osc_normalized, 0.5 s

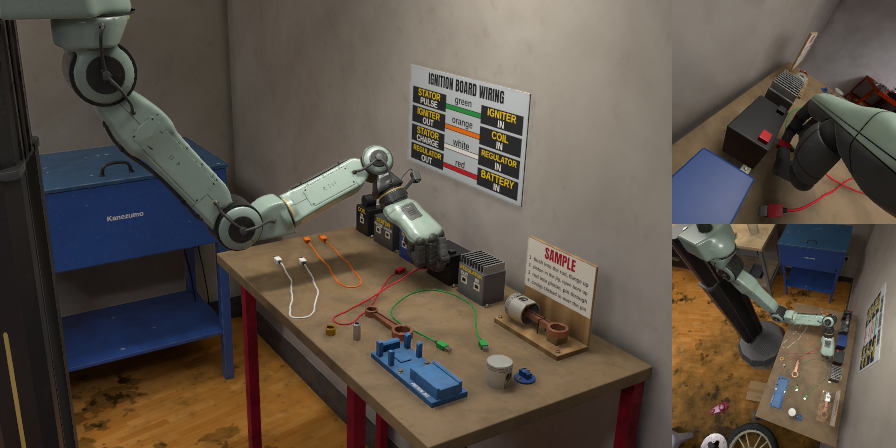R 730 40 30, 15 0 -99, 37 -93 6, 0, tips 23 42 129, 25 68 130, 8 54 76, -13 51 67. Base. Camera 218 -1505 734, 18 92 -35, 98 -19 0

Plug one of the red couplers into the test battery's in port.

[-0.071, -0.026, 0.000, 0.000, 0.000, 0.000, 1.00, 0.000, 0.000, 0.000, 0.000, 0.000, 0.000, 0.000, 0.000, 0.000, 0.000, 0.000, 0.000, 0.002, 0.000, 0.001]
